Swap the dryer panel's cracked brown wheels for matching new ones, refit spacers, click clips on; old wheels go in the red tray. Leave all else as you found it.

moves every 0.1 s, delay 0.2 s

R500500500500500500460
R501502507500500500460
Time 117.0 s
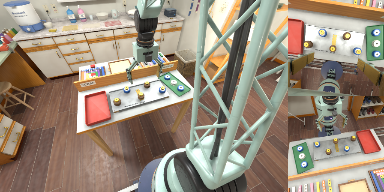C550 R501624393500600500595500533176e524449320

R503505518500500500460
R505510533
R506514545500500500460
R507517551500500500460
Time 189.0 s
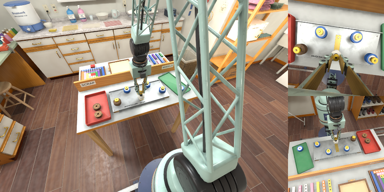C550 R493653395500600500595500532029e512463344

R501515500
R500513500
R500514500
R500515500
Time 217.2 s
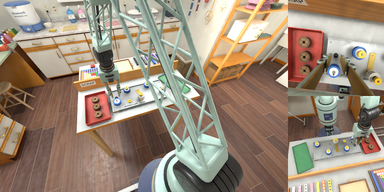C549 R443663396500600500595500532040e479477348

R500510500
R500519500
R500521500
R501514499
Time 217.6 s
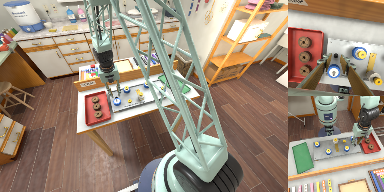C550 R443663396500600500595500532040e479478348

R500507500
R500503500
hold
R500500500500500500472
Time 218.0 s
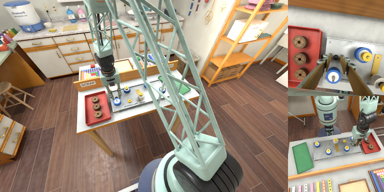C550 R443671396500600500595500532040e476482352

R500500500
hold
hold
hold
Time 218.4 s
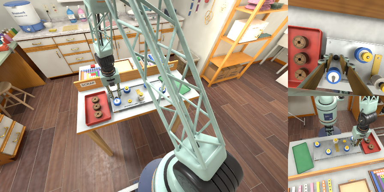C550 R443671396500600500595500532030e476482352

hold
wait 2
R500490500
R500478499
R501463496
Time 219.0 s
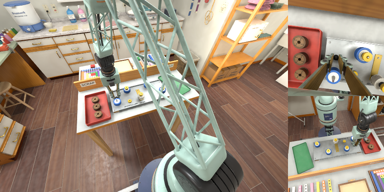C550 R443671396500600500595500532022e476482352

R503457492
R506459482
R509468474
R510485470
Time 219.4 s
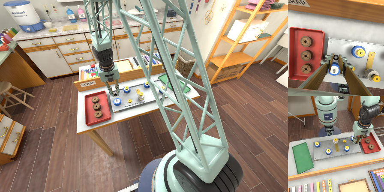C550 R444658395500600500595500532022e482474343

R510499472
R507509481
R504510489
R501507496
